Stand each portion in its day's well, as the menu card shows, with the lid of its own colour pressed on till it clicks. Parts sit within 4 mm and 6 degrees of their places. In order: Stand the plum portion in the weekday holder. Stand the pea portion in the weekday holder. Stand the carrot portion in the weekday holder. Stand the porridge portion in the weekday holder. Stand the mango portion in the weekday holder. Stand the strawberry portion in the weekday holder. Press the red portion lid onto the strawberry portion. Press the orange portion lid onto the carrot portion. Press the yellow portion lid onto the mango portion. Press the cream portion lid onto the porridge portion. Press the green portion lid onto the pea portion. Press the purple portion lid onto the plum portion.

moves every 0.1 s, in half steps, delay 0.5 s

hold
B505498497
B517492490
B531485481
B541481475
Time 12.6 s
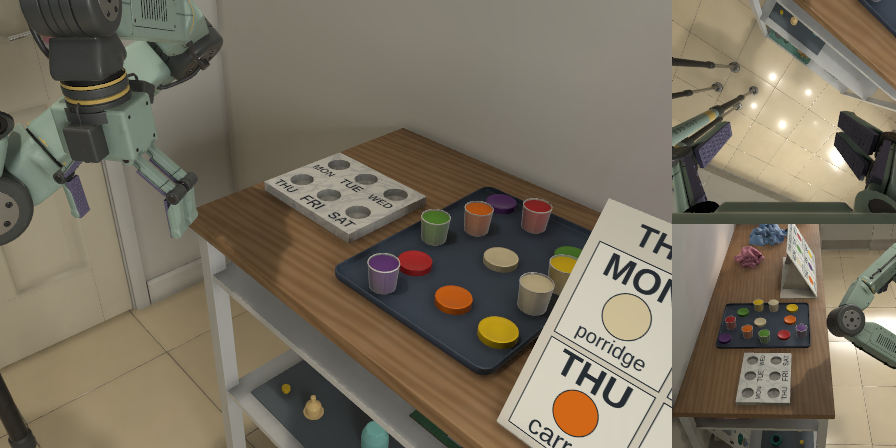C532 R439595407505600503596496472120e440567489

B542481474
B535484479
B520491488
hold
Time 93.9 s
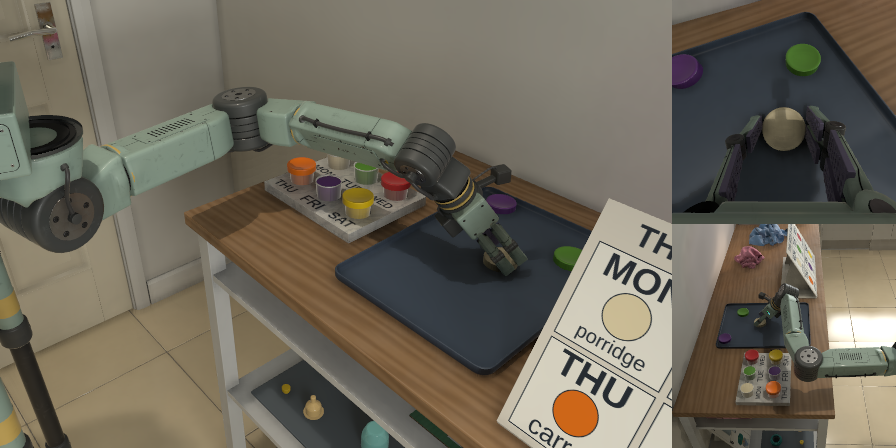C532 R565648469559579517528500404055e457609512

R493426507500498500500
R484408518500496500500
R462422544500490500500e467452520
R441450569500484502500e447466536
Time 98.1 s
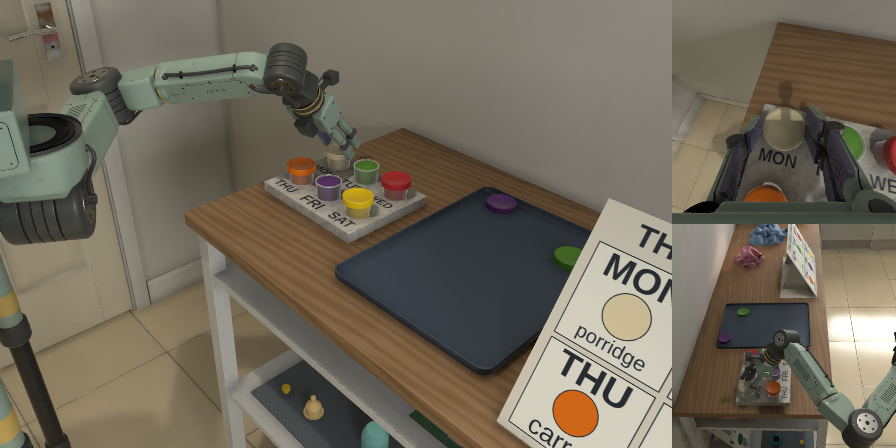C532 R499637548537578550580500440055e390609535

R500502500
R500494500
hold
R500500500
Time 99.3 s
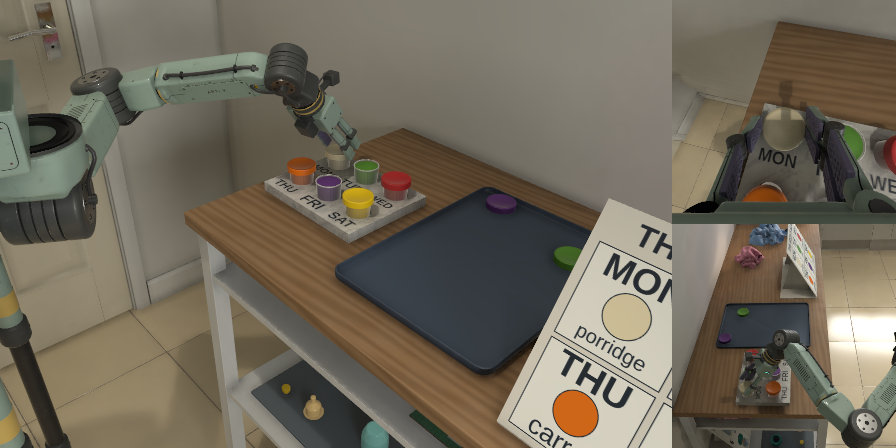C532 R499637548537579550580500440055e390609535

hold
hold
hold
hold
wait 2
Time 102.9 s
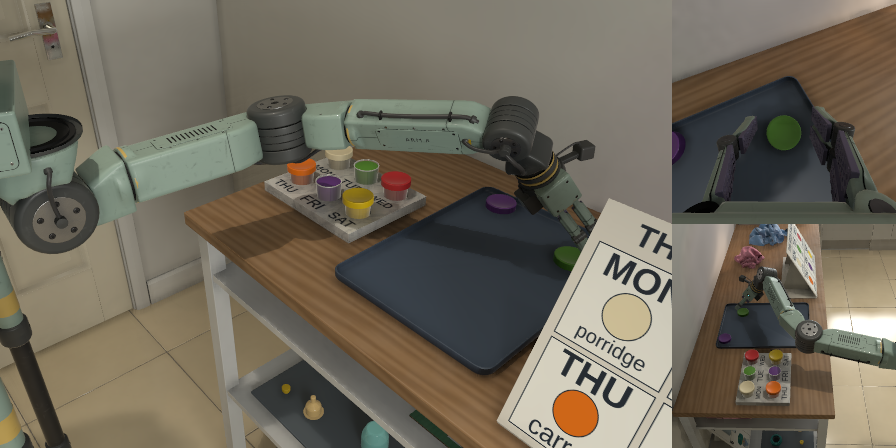C532 R595639469560578517526500404068e475605491

R500518500
R498534500
R498542500
R500534502500500500475
R500520502
R500510500
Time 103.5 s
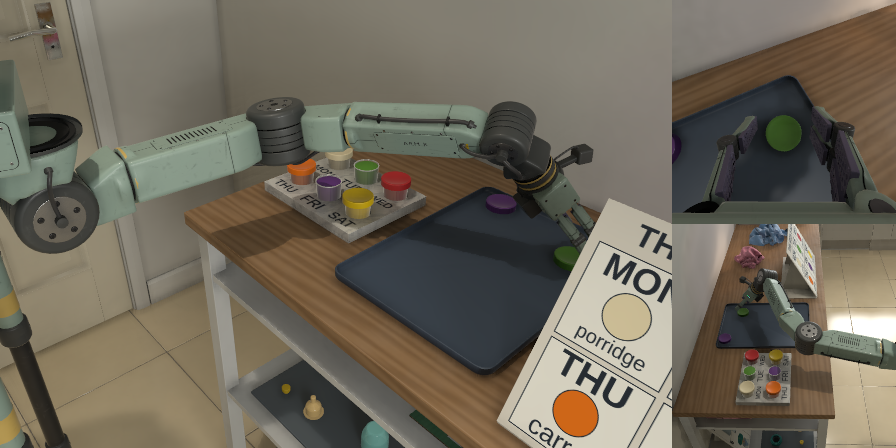C532 R595639469561577517526500403068e474606492

hold
hold
hold
hold
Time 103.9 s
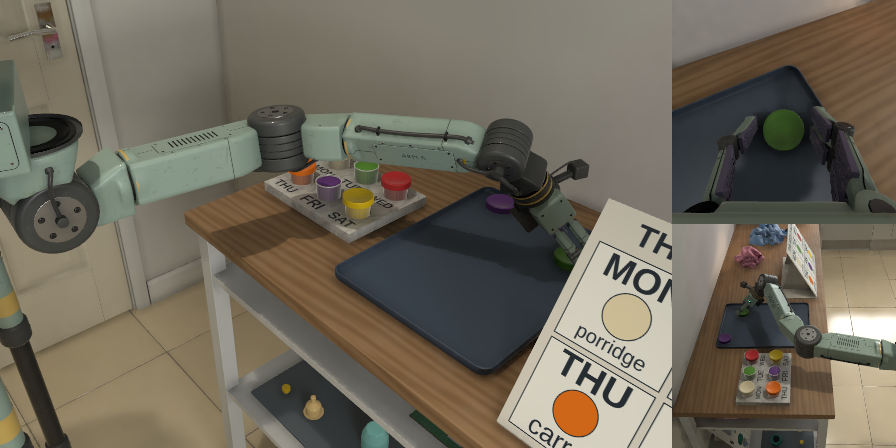C532 R595647469561578517526500403066e474610492

hold
R500482500
R498458502
R491424507500498500500
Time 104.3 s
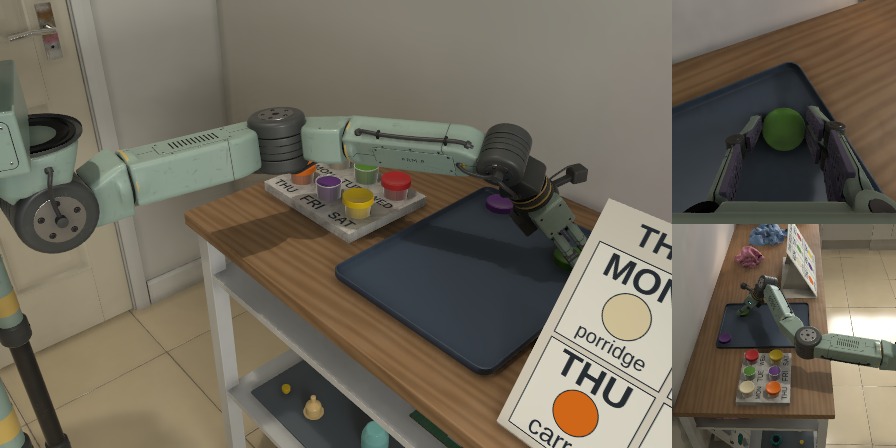C532 R595648469561577517526500403056e474610492

R480408516500496500500e491450509
R453422537500492500500e471454537
R427452553500488502500e452470561
R411480568500484502500e434488576
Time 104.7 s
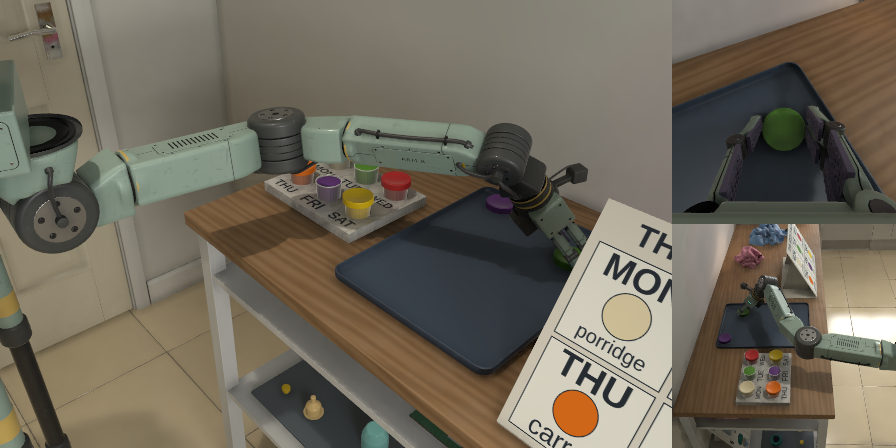C532 R595645469561578517526500403055e474608492

R404494573500482502500e426492577
R404502573500482502500
R405504571498482502500
R404504573498482502500
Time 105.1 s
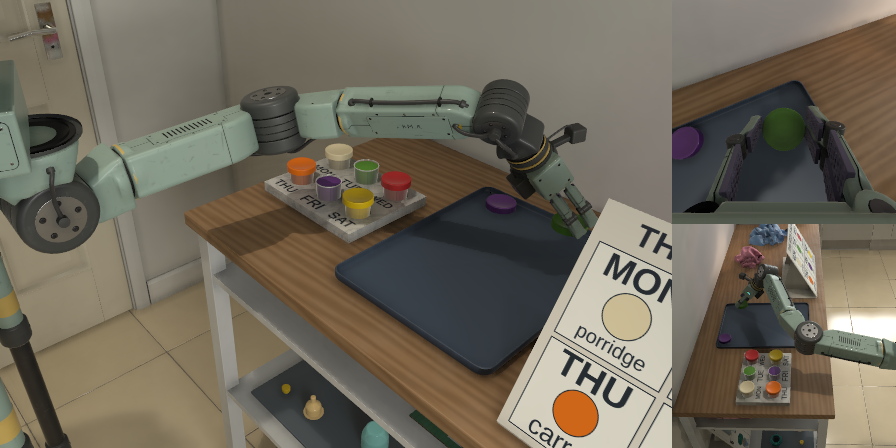C532 R588629475560577519530500405055e468600499

R404502573500482502500
R404502573500482502500e417498548
R402502573500480502500
R405500571500482502500
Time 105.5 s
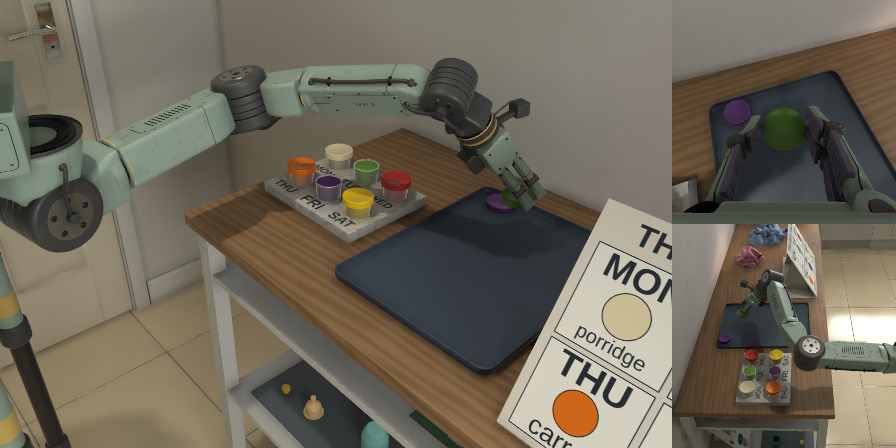C532 R569627489558577526541500409055e452599515

R405502571500482502500
R404502573500482502500
R402502575500482502500e406502525
R407506569498482500500e409506519
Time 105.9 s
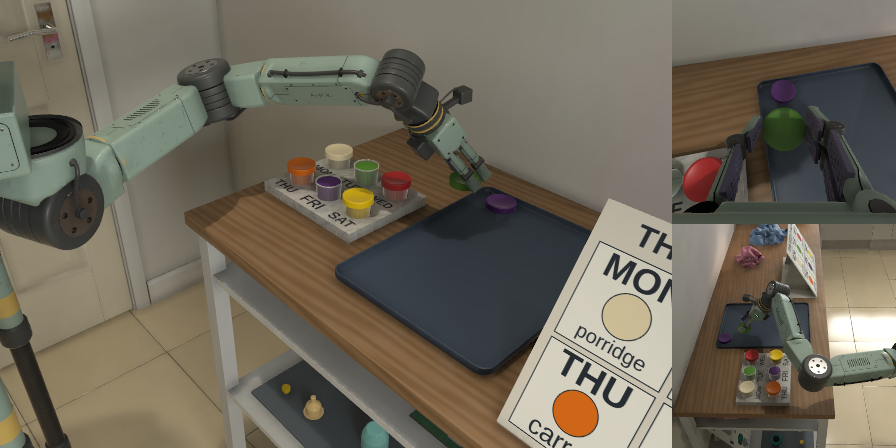C532 R549628505554577533552500415055e435600526

R411512568500482500500e414508514
R436520548500488502500
R458526531500492502500
R482520514
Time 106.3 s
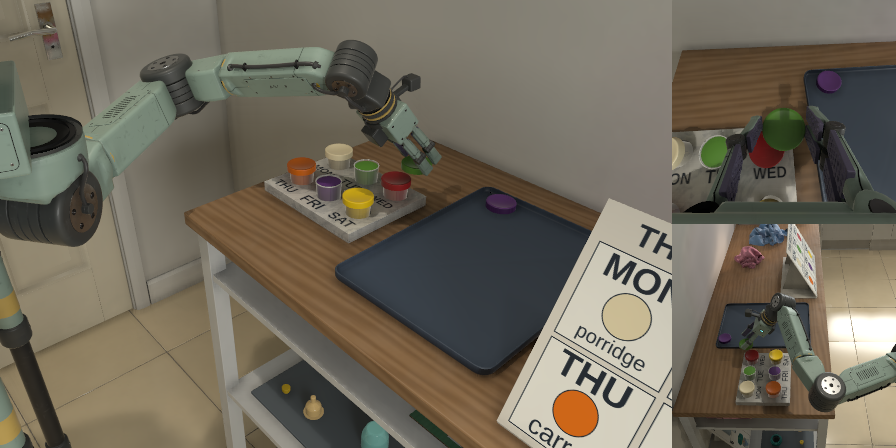C532 R529627519549577540563500422055e417601532

hold
hold
hold
hold
